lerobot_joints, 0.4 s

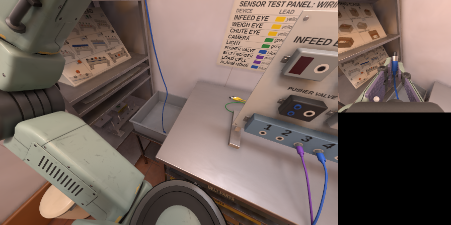R joints -73 117 29 108 -64 -107 -48, 645 150 1367, 85 46 -27, 44 -89 -12, 13. Torso joints 582. Base. Head 10 45. Camera 236 14 1314, 70 12 -71, 17 -99 0
{"j1.pos": -73.2, "j2.pos": 117.3, "j3.pos": 29.2, "j4.pos": 107.6, "j5.pos": -64.2, "j6.pos": -106.6, "j7.pos": -48.3, "grip.pos": 11, "t1.pos": 582.2, "forward.pos": 0.0, "left.pos": 0.0, "turn_left.pos": 0.0, "pan.pos": 9.9, "tilt.pos": 45.0}

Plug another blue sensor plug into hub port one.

{"j1.pos": -70.9, "j2.pos": 117.7, "j3.pos": 23.2, "j4.pos": 103.2, "j5.pos": -53.3, "j6.pos": -98.2, "j7.pos": -43.3, "grip.pos": 0, "t1.pos": 583.0, "forward.pos": -0.1, "left.pos": 0.0, "turn_left.pos": 0.0, "pan.pos": 9.8, "tilt.pos": 44.9}
